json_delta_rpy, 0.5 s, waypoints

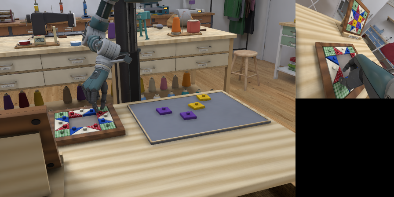R 254 -507 50, 3 0 -100, 18 -98 1, 9, tips 15 30 124, 15 63 126, 7 44 66, -10 42 59, -22 40 53. Base. Camera 1031 -1111 458, -62 70 -36, 76 66 -2

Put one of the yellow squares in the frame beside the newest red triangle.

{"arm": {"position": {"x": 112.5, "y": 145.0, "z": 13.6}, "rotation": {"roll": -0.1, "pitch": 0.3, "yaw": 27.2}, "grip": 0.08, "thumb": {"thumb_x": 0.0, "thumb_y": 0.9, "thumb_z": 0.0}, "index": {"index_x": -0.1, "index_y": -0.5, "index_z": 0.0}, "middle": {"middle_x": -0.7, "middle_y": -0.9, "middle_z": 6.9}, "ring": {"ring_x": 0.1, "ring_y": -0.9, "ring_z": 6.4}, "little": {"little_x": 0.6, "little_y": -1.1, "little_z": 6.3}}, "base": {"forward": -0.1, "left": 0.1, "turn_left": 0.0}}
